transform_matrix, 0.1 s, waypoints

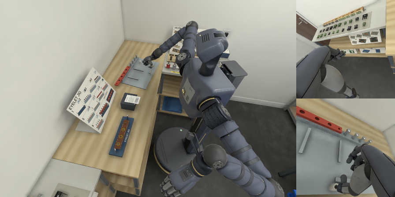R 257 -586 103, 0 0 -100, 64 -77 0, 18, tips 17 23 107, 17 70 108, 7 43 74, -10 41 66, -21 39 59. L 327 442 316, 0 0 -100, -97 -26 0, 96, tips 15 12 123, 21 -106 124, 4 -106 125, -13 -107 122, -28 -104 102. Base. Camera 475 560 990, -13 -64 -76, -98 17 2
right matrix: 0.766 0.643 0.001 0.257 0.643 -0.766 0.003 -0.586 0.003 -0.002 -1.000 0.103; gripper: 0.018; thumb: 0.017 0.023 0.107; index: 0.017 0.070 0.108; middle: 0.007 0.043 0.074; ring: -0.010 0.041 0.066; little: -0.021 0.039 0.059
left matrix: 0.257 -0.967 -0.002 0.327 -0.967 -0.257 0.000 0.442 -0.001 0.002 -1.000 0.316; gripper: 0.096; thumb: 0.015 0.012 0.123; index: 0.021 -0.106 0.124; middle: 0.004 -0.106 0.125; ring: -0.013 -0.107 0.122; little: -0.028 -0.104 0.102
base: 0.000 0.000 0.000

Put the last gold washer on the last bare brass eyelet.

right matrix: 0.748 0.664 0.002 0.229 0.664 -0.748 -0.001 -0.632 0.001 0.002 -1.000 0.103; gripper: 0.019; thumb: 0.017 0.024 0.107; middle: 0.007 0.043 0.073; ring: -0.010 0.041 0.065
left matrix: 0.257 -0.967 -0.002 0.327 -0.967 -0.257 0.001 0.442 -0.001 0.001 -1.000 0.316
